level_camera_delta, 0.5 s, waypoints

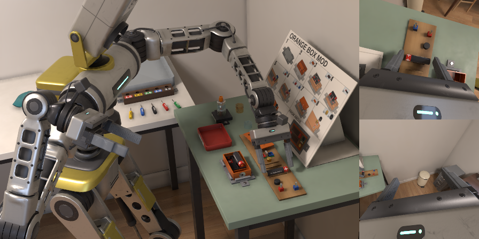R -163 659 952, 89 37 -28, -12 -39 -91, 110. L 203 1035 1324, 13 82 -56, -97 0 -24, 75. Base. Camera 1910, -5 54 84, 100 9 0

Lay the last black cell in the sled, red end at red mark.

L499491500500494500479 B500500500
